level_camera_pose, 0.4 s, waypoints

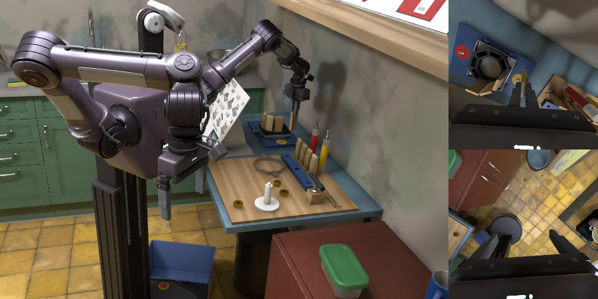R -61 504 742, 0 100 0, -53 0 -85, 110. L 342 688 1723, 0 100 -1, 61 -1 -80, 9. Base. Camera 842, 2 46 89, 100 -5 0
R485626436500600500447500415110 L585672681500600499561499420009 B500500500

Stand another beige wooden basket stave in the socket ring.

R484626435 L580674696500600500584500446000
